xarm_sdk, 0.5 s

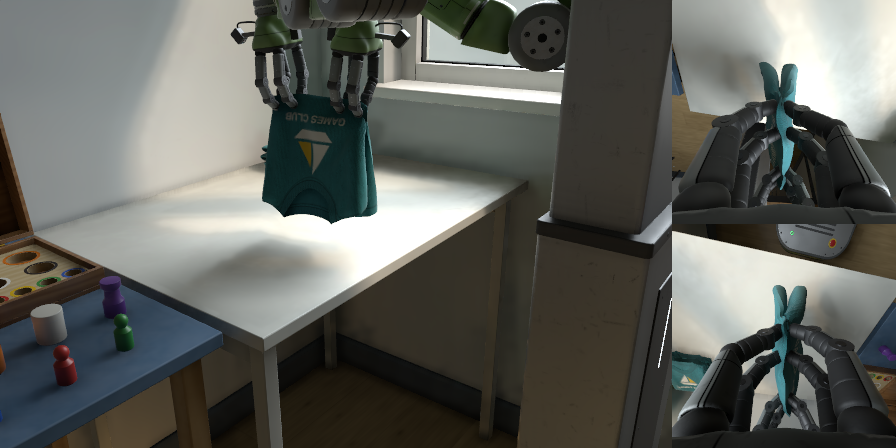R 375 -106 265, 12 -1 -99, -22 98 -3, 1, tips 18 -5 146, 18 12 147, -18 8 148, -18 -9 148. L 504 -78 267, -11 -5 -99, 22 -98 3, 2, tips 18 5 146, 18 -13 146, -18 -9 147, -18 9 148. Base. Camera -290 725 455, 61 -71 -36, -77 -64 -3
right.set_servo_cartesian([375.2, -105.8, 265.0, -178.1, 6.8, -167.3])
right.set_gripper_position(10)
right.move_thumb(18.5, -5.2, 146.4)
right.move_index(18.4, 12.2, 146.8)
right.move_middle(-18.4, 8.1, 147.8)
right.move_ring(-18.4, -8.7, 148.2)
left.set_servo_cartesian([504.1, -77.7, 266.8, 178.3, 6.8, 12.2])
left.set_gripper_position(11)
left.move_thumb(17.8, 4.6, 146.1)
left.move_index(18.4, -13.0, 146.3)
left.move_middle(-18.4, -9.1, 147.2)
left.move_ring(-18.4, 8.6, 147.8)
base.move(0.0, 0.0, 0.0)

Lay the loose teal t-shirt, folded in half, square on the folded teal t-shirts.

right.set_servo_cartesian([384.6, -128.3, 266.5, -175.7, 7.0, -152.7])
right.set_gripper_position(0)
right.move_thumb(18.2, 28.0, 122.8)
right.move_index(18.4, -34.5, 111.2)
right.move_middle(-18.4, -40.7, 107.0)
right.move_ring(-18.4, 41.4, 106.6)
left.set_servo_cartesian([501.6, -70.3, 268.0, 175.9, 7.0, 26.3])
left.set_gripper_position(0)
left.move_thumb(18.1, -28.0, 122.8)
left.move_index(18.4, 33.1, 111.9)
left.move_middle(-18.4, 38.7, 108.2)
left.move_ring(-18.4, -40.0, 107.1)
